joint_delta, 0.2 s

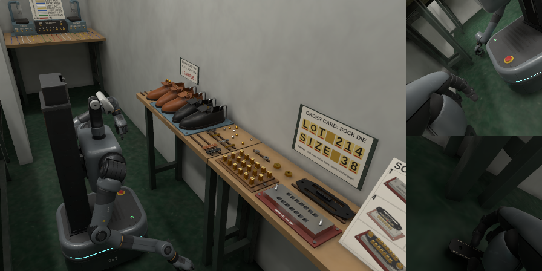R joints -29 16 -5 87 -18 -29 53, 333 -419 26, 0 0 -100, 85 -53 0, 7, tips 17 28 108, 25 60 109, 6 44 66, -13 40 58. L joints -44 55 62 129 120 -104 -67, 250 441 476, 2 0 -100, -21 98 0, 45, tips 17 -4 124, 27 -88 125, 6 -44 75, -13 -40 66. Torso joints 107. Base. Camera -140 -1425 1485, 42 77 -48, 88 -47 3

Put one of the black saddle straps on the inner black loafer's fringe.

R461526497569532472490493t501505498i499494497m500500497r500501499 L500500500500500500500499t500500500i500500500m500500500r500500500 B500500500
